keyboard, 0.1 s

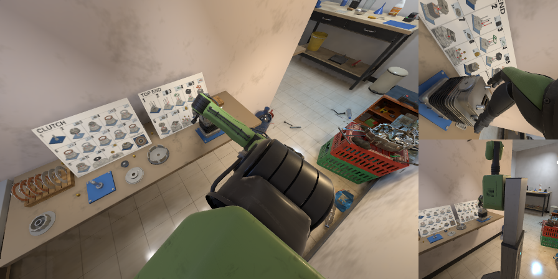R -1 547 593, 50 80 32, -55 1 84, 95, tips 15 -8 124, 24 101 126, 6 101 125, -10 40 66. Base. Head -49 54. Camera 750, 0 81 58, 100 0 0

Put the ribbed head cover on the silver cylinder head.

> a1 r10 s1
